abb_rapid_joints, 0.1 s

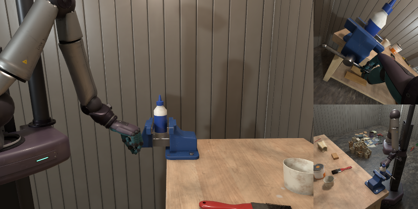R joints -82 36 14 129 -115 45 155, 132 417 35, 12 12 -98, 70 69 17, 0, tips 15 41 124, 25 52 126, 6 50 125, -10 41 61, -21 40 55. Torso joints 733. Camera 798 -53 393, -73 65 -22, 67 74 -3
MoveAbsJ [-81.8,35.6,13.9,128.6,-115.2,44.6,154.9], vmax, fine, tool0;
g_MoveTo 0.0;
Set_thumb [15.3,40.7,123.9];
Set_index [24.6,52.3,126.3];
Set_middle [6.1,49.6,124.7];
Set_ring [-9.9,40.9,61.1];
Set_little [-21.4,40.3,55.4];
Set_torso [732.8];

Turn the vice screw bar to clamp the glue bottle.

MoveAbsJ [-82.8,29.6,14.9,129.0,-108.7,44.0,148.4], vmax, fine, tool0;
g_MoveTo 0.3;
Set_thumb [15.7,43.9,122.9];
Set_index [22.7,45.4,124.5];
Set_middle [6.0,48.6,124.5];
Set_ring [-9.9,41.0,61.1];
Set_little [-21.0,40.3,55.3];
